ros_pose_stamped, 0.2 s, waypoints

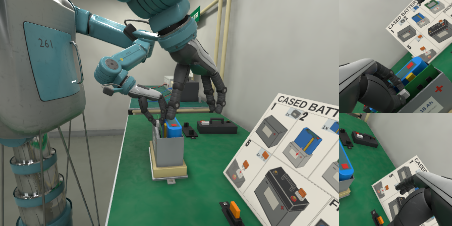R 507 -180 253, 0 0 -100, 83 56 0, 96, tips 15 -12 123, 21 106 124, 4 106 125. L 413 36 157, 27 4 -96, -95 -14 -27, 6, tips 16 -37 124, 26 -58 125, 4 -59 123. Base. Camera 457 -538 345, -1 96 -27, 100 1 2
right_pose: {position: {x: 0.5069, y: -0.1805, z: 0.2532}, orientation: {x: 0.468, y: 0.884, z: 0.000, w: 0.000}}
right_gripper: {position: 0.0960}
right_thumb: {thumb_x: 0.0150, thumb_y: -0.0120, thumb_z: 0.1231}
right_index: {index_x: 0.0212, index_y: 0.1056, index_z: 0.1243}
right_middle: {middle_x: 0.0041, middle_y: 0.1063, middle_z: 0.1253}
left_pose: {position: {x: 0.4132, y: 0.0360, z: 0.1567}, orientation: {x: -0.751, y: 0.646, z: -0.088, w: 0.104}}
left_gripper: {position: 0.0064}
left_thumb: {thumb_x: 0.0155, thumb_y: -0.0367, thumb_z: 0.1238}
left_index: {index_x: 0.0262, index_y: -0.0576, index_z: 0.1254}
left_middle: {middle_x: 0.0039, middle_y: -0.0586, middle_z: 0.1230}
base: {forward: 0.0000, left: 0.0000, turn_left: 0.000}

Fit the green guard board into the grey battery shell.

right_pose: {position: {x: 0.5067, y: -0.1802, z: 0.2535}, orientation: {x: 0.470, y: 0.883, z: -0.001, w: 0.000}}
left_pose: {position: {x: 0.4130, y: 0.0374, z: 0.1633}, orientation: {x: -0.750, y: 0.648, z: -0.087, w: 0.101}}
left_gripper: {position: 0.0000}
left_thumb: {thumb_x: 0.0196, thumb_y: -0.0659, thumb_z: 0.1100}
left_index: {index_x: 0.0192, index_y: -0.0356, index_z: 0.1150}
left_middle: {middle_x: 0.0041, middle_y: -0.0533, middle_z: 0.1211}
base: {forward: 0.0001, left: -0.0005, turn_left: 0.000}
